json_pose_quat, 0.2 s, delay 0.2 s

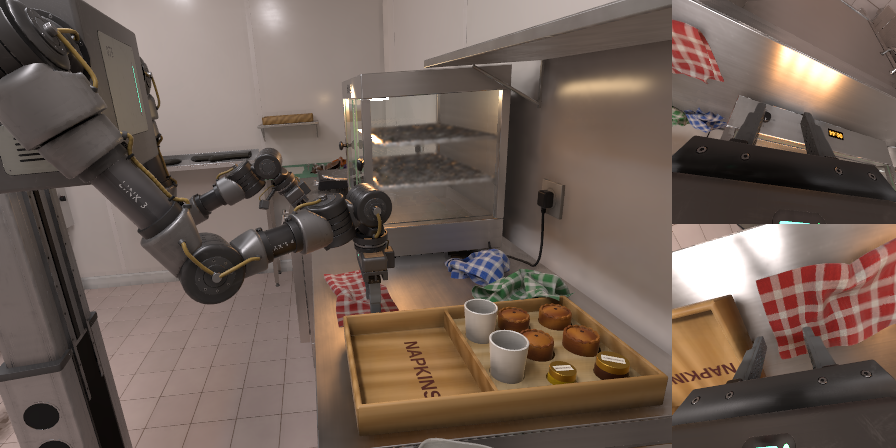R 553 -137 45, 1 3 -100, 14 99 3, 52. L 502 254 116, 54 2 -84, -4 100 0, 50. Base. Camera 342 -869 456, 18 94 -30, 97 -21 -7
{"right": {"position": [0.553, -0.137, 0.045], "rotation": [0.005, 0.072, 0.997, 0.017], "gripper": 0.052}, "left": {"position": [0.502, 0.254, 0.116], "rotation": [0.282, -0.021, 0.959, 0.005], "gripper": 0.050}, "base": [0.000, 0.000, 0.000]}

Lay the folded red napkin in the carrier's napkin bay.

{"right": {"position": [0.553, -0.134, 0.015], "rotation": [0.003, 0.074, 0.997, 0.017]}, "left": {"position": [0.502, 0.253, 0.117]}}
